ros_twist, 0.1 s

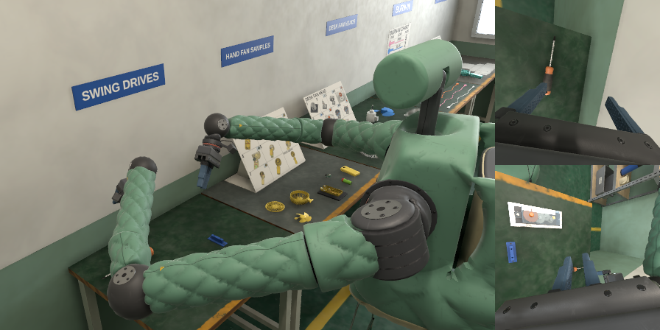R 729 -109 297, -5 63 -78, -7 77 63, 20. L 949 33 204, 47 0 -88, 85 -29 45, 110. Base. Camera 14 1001 1022, 39 -80 -45, -90 -44 0

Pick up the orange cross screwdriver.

right_twist: {linear: {x: 0.000, y: 0.000, z: 0.000}, angular: {x: 0.00, y: 0.00, z: 0.00}}
right_gripper: {position: 0.020}
left_twist: {linear: {x: -0.058, y: 0.015, z: -0.030}, angular: {x: 0.15, y: 0.65, z: -0.02}}
left_gripper: {position: 0.110}
cmd_vel: {linear: {x: 0.000, y: 0.000}, angular: {z: 0.00}}
